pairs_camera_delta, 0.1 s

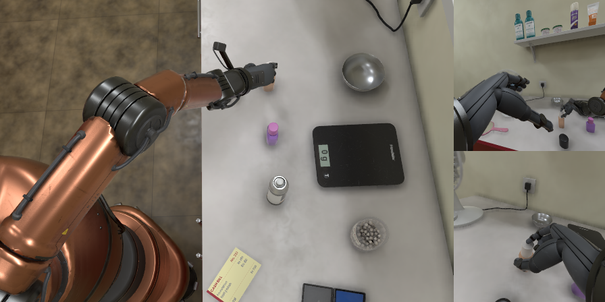R 87 -219 1020, 5 -38 92, 100 -4 -7, 24, tips 13 14 104, 13 65 105, 5 37 62, -8 34 55. L -234 -368 819, 73 59 34, -68 69 25, 81, tips 13 10 103, 18 -89 104, 3 -89 105, -11 -90 102. Camera 1016, -5 -33 -94

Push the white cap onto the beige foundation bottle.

R: position x=-1 y=-4 z=-9 rotation rx=-0.3 ry=-0.5 rz=+0.1 grip=+1 thumb thumb_x=+0 thumb_y=-1 thumb_z=+0 index index_x=-1 index_y=+0 index_z=+0 middle middle_x=+0 middle_y=+0 middle_z=+0 ring ring_x=+0 ring_y=+0 ring_z=+0 | L: position x=+1 y=+0 z=+0
